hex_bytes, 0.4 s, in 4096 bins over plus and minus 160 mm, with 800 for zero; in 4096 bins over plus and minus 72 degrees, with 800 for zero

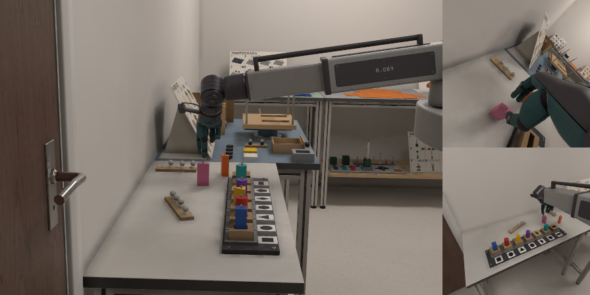R -49 397 1730, 0 100 0, -11 0 99, 30, tips 15 25 122, 24 70 123, 7 70 123, -9 31 79, -18 32 70. Base. Camera 504, 0 22 98, 100 -2 0

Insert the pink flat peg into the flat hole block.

8027EF8F07FF80180EAC8800800800800800800800800800800800800800800800800800800
